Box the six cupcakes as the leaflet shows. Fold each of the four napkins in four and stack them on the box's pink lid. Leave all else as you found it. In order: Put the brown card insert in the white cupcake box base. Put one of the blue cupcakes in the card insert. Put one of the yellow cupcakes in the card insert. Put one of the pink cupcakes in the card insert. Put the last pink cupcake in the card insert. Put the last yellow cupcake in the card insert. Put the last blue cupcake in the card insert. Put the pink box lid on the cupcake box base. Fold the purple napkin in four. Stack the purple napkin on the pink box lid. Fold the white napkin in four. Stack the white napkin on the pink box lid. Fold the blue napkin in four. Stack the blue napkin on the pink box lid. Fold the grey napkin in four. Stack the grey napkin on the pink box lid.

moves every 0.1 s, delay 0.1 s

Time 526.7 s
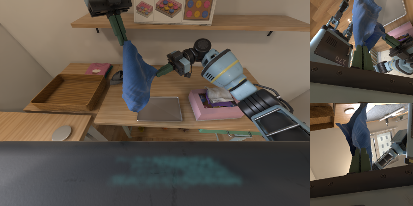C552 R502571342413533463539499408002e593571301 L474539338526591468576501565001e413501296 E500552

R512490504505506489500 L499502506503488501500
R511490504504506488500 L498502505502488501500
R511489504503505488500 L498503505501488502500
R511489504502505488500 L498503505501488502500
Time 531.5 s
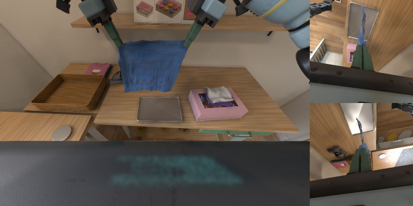C552 R528545348465594500499500400002e597528302 L467545348531595500500500600001e401500290 E500552

hold
hold
hold
hold
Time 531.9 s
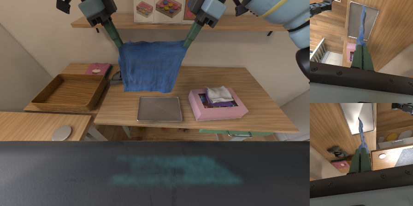C552 R527545348465594500499500400002e597528302 L467545348531595500500500600001e401500290 E500552

hold
hold
hold
hold
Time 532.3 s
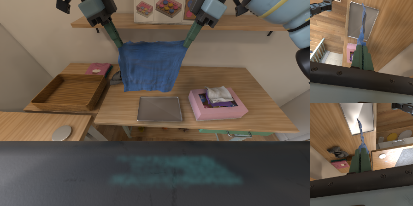C552 R527545348465594500499500400002e597528302 L467545348531595500500500600001e402500290 E500552

hold
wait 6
B500499500
B500497500
B500494500
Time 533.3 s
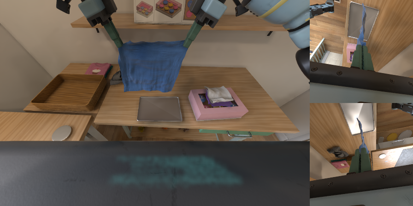C552 R527545348466594500499500400002e598528302 L467545348531595500500500600001e402500290 E500552

B500492500
L501500500 B500491500
B500489500
B500487500
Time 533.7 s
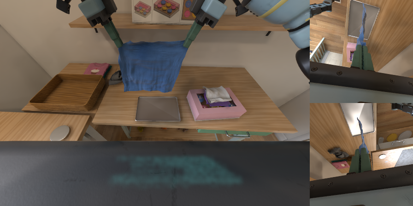C552 R527545348465594500499500400002e598528302 L467545348531595500500500600001e402500290 E500552

B500485500
B500483500
B499481500
B499479500
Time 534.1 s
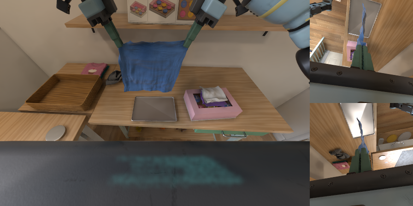C552 R527545348466594500499500400002e598528302 L467545348531595500500500600001e403500289 E500552

B500477500
B500476500
B500475500
B500473500
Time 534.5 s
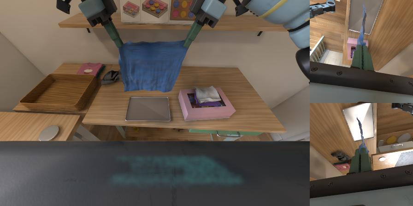C552 R527545348465594500499500400002e599528302 L467545348531595500500500600001e403500290 E500552

B500471500
R501500500 B499470500
B499469500
B500467500
